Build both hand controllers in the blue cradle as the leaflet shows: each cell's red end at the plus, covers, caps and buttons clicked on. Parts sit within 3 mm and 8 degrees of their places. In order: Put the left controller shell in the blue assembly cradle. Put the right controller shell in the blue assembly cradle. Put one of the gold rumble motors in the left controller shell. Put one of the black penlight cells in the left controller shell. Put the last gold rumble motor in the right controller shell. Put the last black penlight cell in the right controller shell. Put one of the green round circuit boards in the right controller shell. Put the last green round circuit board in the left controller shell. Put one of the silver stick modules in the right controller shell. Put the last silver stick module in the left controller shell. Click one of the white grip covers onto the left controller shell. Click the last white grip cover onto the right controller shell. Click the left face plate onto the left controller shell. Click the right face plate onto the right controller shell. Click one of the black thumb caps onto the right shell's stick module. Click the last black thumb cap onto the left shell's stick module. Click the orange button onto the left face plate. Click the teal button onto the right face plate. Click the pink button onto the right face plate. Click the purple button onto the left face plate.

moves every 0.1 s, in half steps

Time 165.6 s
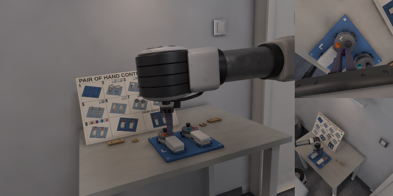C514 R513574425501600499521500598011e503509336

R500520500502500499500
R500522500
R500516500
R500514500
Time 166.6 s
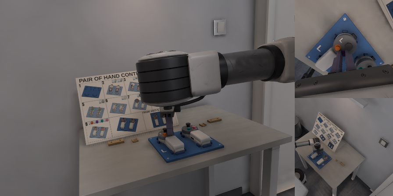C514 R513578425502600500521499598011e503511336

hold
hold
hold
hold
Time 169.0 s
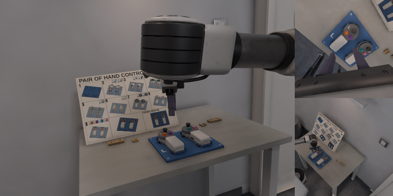C514 R516555417501600500521500598050e506498327

done
